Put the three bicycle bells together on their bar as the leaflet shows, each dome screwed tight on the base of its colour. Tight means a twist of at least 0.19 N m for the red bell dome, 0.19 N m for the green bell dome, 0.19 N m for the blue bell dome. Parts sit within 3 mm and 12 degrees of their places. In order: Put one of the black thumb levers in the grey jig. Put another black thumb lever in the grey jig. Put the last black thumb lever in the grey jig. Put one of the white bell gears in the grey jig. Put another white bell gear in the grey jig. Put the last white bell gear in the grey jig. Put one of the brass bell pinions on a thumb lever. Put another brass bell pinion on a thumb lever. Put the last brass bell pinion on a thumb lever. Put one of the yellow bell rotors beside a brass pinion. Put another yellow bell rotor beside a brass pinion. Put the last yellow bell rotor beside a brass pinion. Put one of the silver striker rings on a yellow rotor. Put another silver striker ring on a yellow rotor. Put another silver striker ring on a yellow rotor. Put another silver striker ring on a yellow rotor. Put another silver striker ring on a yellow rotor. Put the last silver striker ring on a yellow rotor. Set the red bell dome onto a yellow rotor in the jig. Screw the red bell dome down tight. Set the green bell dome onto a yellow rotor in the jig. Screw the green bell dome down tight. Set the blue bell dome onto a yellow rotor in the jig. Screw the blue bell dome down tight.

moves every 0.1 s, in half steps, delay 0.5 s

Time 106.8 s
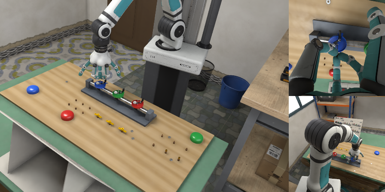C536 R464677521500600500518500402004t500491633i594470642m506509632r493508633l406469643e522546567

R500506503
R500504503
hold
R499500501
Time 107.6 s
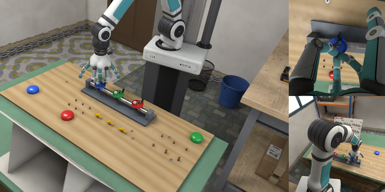C536 R464681521500600500518500402004t500491633i594470643m506509632r494509633l406470642e520547566

R501500501
hold
R503500503
hold
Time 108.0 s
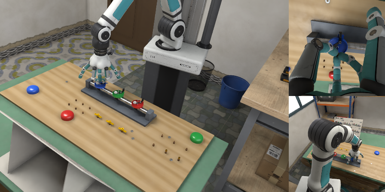C536 R464681521500600500518500402004t500491632i594470643m506509632r494509633l406470642e520547566

R500498503
R499498504
R497500503
hold
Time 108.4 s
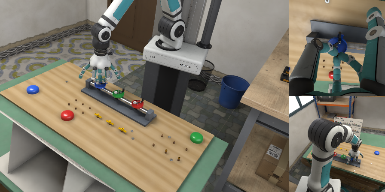C536 R464681521500600500518500402004t500491632i594470643m506509632r494509633l406470642e520547566

R500500500
hold
hold
hold
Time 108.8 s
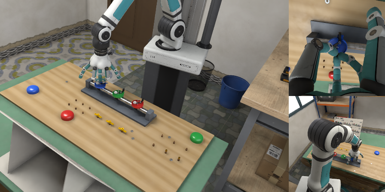C536 R464681521500600500518500402004t500491632i594470643m506509632r494509633l406470642e520547566

hold
R503500500
hold
hold
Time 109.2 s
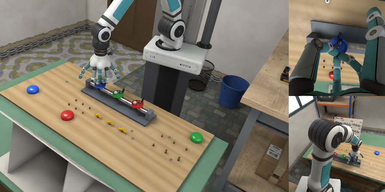C536 R464682521500600500518500402004t500491632i594470643m507509632r494509633l406470642e520547566

hold
R501502501
R501506501
R501512501
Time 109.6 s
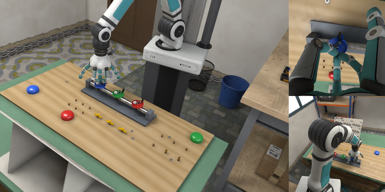C536 R464682521500600500518500402004t500491632i594470643m506509632r494509633l406470642e520547566

R500514500
R500512500
R500510500
hold
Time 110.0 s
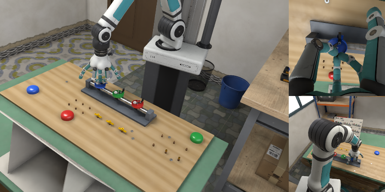C536 R464682521500600500518500402004t500491632i594470643m506509632r494509633l406470642e520547565

hold
Ri500500499m499499500r503497497l500500501
hold
Rt500502498r502498497
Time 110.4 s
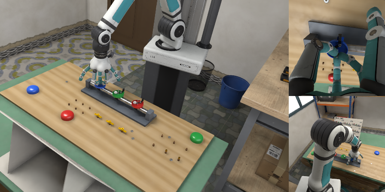C536 R464685521500600500518500402004t500491632i594470643m507509632r494509633l406470642e518548564

Rt500501499i501500500r501499499l501500500
Rt500499500m501500500r500501500l500500499
Ri500500501m501501500r500501500l500500499
Rt500499500r499501500
Rm501502500r499501500
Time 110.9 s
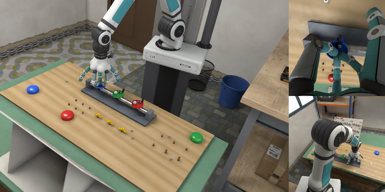C536 R464685521500600500518500402005t500491633i593470643m506509632r494509633l406469643e518548564

Rt500498500m502502500r498502500
Rt500498499m501502500
Rm500501500
Rt500498500i508497495l492498496
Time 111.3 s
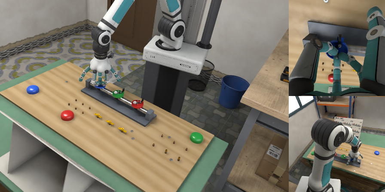C536 R464685521500600500518500402007t500489633i594470643m507509632r493510633l407470642e518548564

R500498503t500499500i513496491l487496492
R500488503i513495490l486495491
R501476501i511496491l489496492
R507460495i508497493l493498494
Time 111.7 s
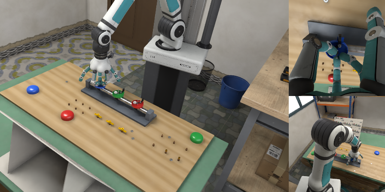C536 R464685521500600500518500402011t500487632i594470643m508511632r492512633l406469642e518548564

R514450488
R527458470l497499497
R543474453
R561488434i501500499
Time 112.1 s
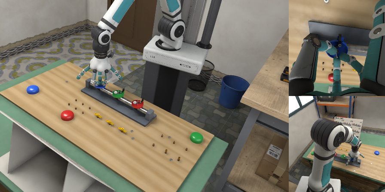C536 R464683521500600500518500402012t500486632i607465634m508511632r492512633l391464633e519547565

R574494419
R582498407
R586500403
R589500402
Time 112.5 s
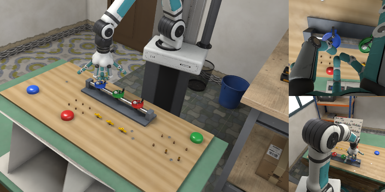C536 R469675514500600500518500402012t500486632i612463630m508511632r492512633l390464631e525545567

R587498401
R586498403
R586498403
R588500404
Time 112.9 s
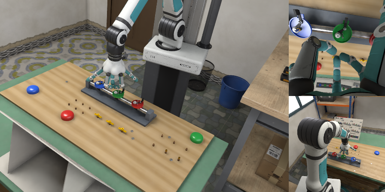C536 R486675495499600501518501402012t500486632i613463629m508511632r492512633l389464630e529546560

R586500403
R586502403
R586506403
R585522404
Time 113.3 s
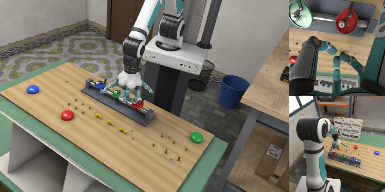C536 R505674473499600501518501402012t500486632i613463629m508511632r492512633l389464630e533550549

R581538409
R570554423
R554558441
R536546460
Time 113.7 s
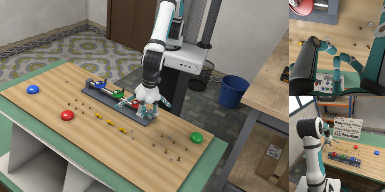C536 R524675452499600501518501402012t500486632i613463629m508511632r492512633l389464630e539557536

R520528475
R508512491
hold
hold
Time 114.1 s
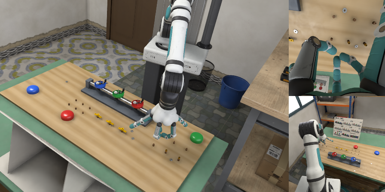C536 R539686435500600501518501402012t500486632i613463629m508511632r492512633l389464630e544570521

hold
hold
hold
R496498502
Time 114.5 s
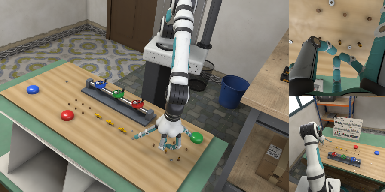C536 R542690431500600501518501402012t500486632i613463629m508511632r492512633l389464630e545574518

hold
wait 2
R503500503t500497500m502502500r498502500
R504504504
R509512505
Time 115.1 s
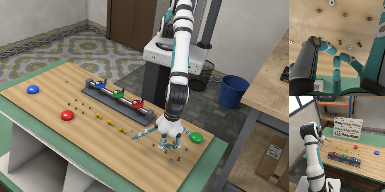C536 R542690431500600500518500402012t500486632i613463629m508511632r492512633l389464630e545574518

R513518506
R512524505
R507528504
R503526503
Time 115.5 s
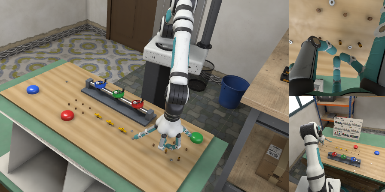C536 R542691431500600500518500402016t500484632i613463629m509513632r490513633l389464630e545574518

R500522503
R500514503
R499506501
hold
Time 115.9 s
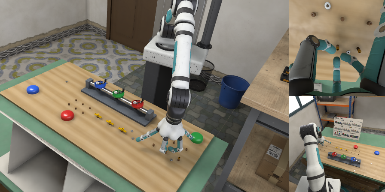C536 R544696432500600500518500402018t500483632i613463629m510513632r490514633l389464630e546576516

R499498501
hold
hold
Rt500503500m498497500r503497500l499500499
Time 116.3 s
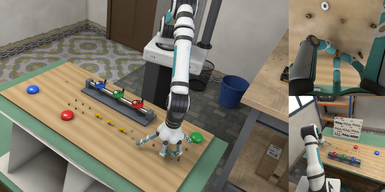C536 R545700432500600500518500402018t500483632i613463629m510513632r490514633l389464630e546578515

Rt500505500m497496500r503496500
Rr503496499
Rt500505500m497496500r503495499
Rt500505500m497496500r503496500
Rt500505500m497496500r503496500
Rt500501499m499499499r501499499
Rt500503496i496501504m498498496r502498496l500500499
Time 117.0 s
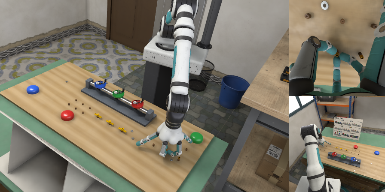C536 R545700432500600500518500402010t500487632i613463629m508510633r492511633l390464631e546578515

Ri494502505r503498496l503501503
Rt500504497i494502505m497496497r503497497l505501504
Ri494502505l504501503
Ri494502505l504501503
Ri494502505l504502503
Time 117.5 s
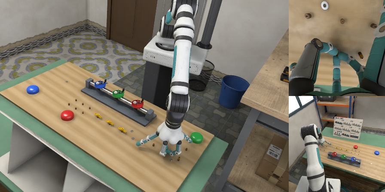C536 R545700432500600500518500402005t500490633i613463629m507508634r493508634l390464632e546578515

R499492501i494502504l505502503
R500482503
R495462509l504501502
R485438519i497501502m497498497l505501503
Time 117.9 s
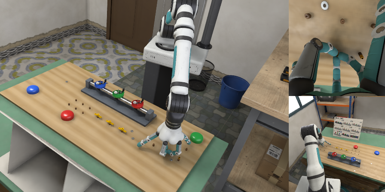C536 R545700432500600500518500402004t500490632i606466635m506508633r494508633l396466636e546578515

R472422537i496501502l505502503
R459418554
R442430572
R429452590i498501501
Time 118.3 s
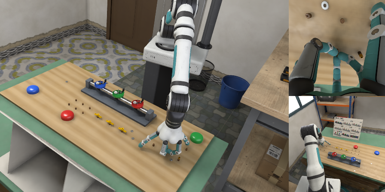C536 R545698432500600500518500402004t500490632i599468640m506508633r494508632l401468640e546575517

R421474598
R418490601
R418498604
R418498604
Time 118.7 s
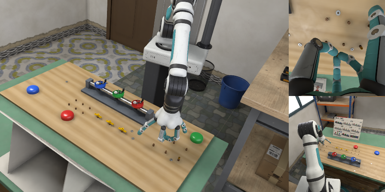C536 R538682441500600500518500402004t500490632i595469642m506508633r494508632l406470643e543562529

R420498603
R420498603
R420500603
R420500600
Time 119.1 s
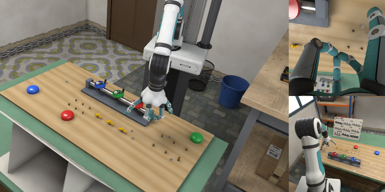C536 R521677462500600500518500402004t500490632i594470643m506508633r494508632l406470643e537552543

R428498591
R441498576
R457498556
R472500537
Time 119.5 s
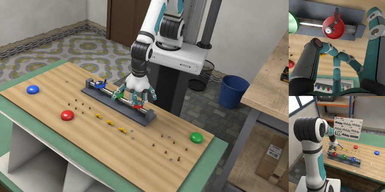C536 R505677483500600500518500402004t500490632i594470643m506508633r494508632l406470643e533547556

R484500521
hold
hold
hold
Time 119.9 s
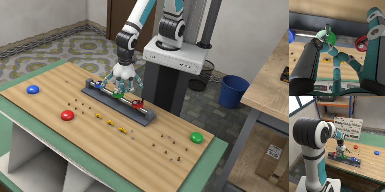C536 R491677501501600500518500402004t500490632i594470643m506508633r494508632l406470643e531544564

hold
hold
Rt500503498m496498497r501496498
R501498501
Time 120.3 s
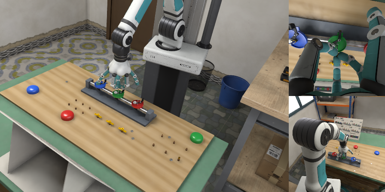C536 R488677505500600500518500402004t500490632i594470643m506508633r494508632l406470643e531544565

hold
hold
hold
R499502501
R499506501
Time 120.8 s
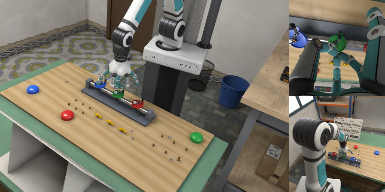C536 R488677505500600500518500402004t500490632i594470643m506508633r494508632l406470643e531544564

R500510503
R500512503
R500510503
R500508503
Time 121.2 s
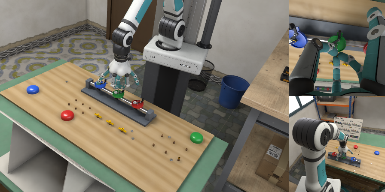C536 R488678505500600500518500402004t500490632i594470643m506508633r493508632l406470643e531544564

R500504503
R499504501
hold
hold
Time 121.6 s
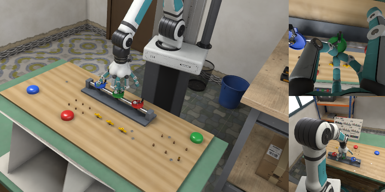C536 R488680505500600500518500402004t500490632i594470643m506508633r493508632l406470643e530545563

R499498501
hold
R500498500
R501500499
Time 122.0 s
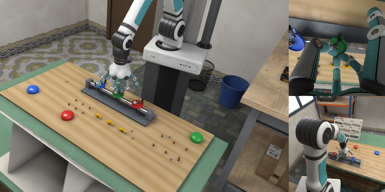C536 R488681505500600500518500402004t500490632i594470643m506508633r493508632l406470643e529545562

R503500500
hold
R502498504
hold
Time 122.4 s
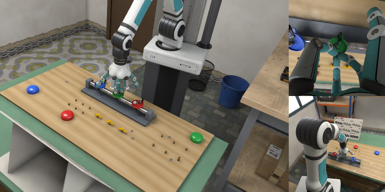C536 R488681505500600500518500402004t500490632i594470643m506508633r493508632l406470643e529545562

R499500504
hold
R497500503
hold
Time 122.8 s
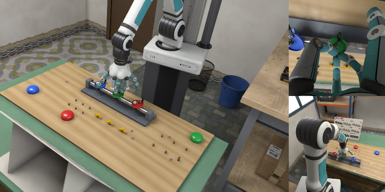C536 R488681505500600500518500402004t500490632i594470643m506508633r493508632l406470643e529545562

hold
R500500500
hold
hold
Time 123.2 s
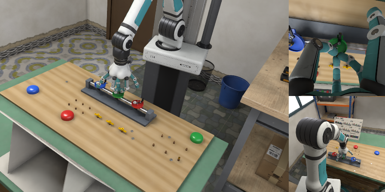C536 R488682505500600500518500402004t500490632i594470643m506508633r493508632l406470643e529545562

R500498503
Rm497496497r503497498
hold
R501502501
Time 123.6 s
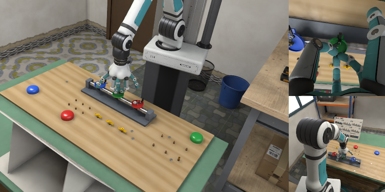C536 R488682505500600500518500402004t500490632i594470643m506508633r493508632l406470643e529545562

R501506501
R500512503
R499514501
R499512501
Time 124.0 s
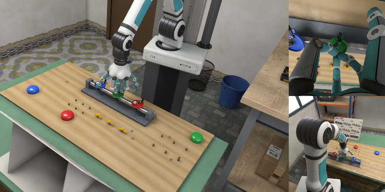C536 R488682505500600500518500402004t500490632i594470643m506508633r494508633l406470643e529545562

R499508501
R500504503
hold
hold
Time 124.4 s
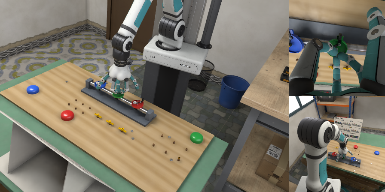C536 R488684505500600501518500402004t500490632i594470643m506508633r494508633l406470643e528546560

hold
Rt500502499m498498498r501499499
Rt500500499m500499500r500499500
Rt500499500m500501500r500501500
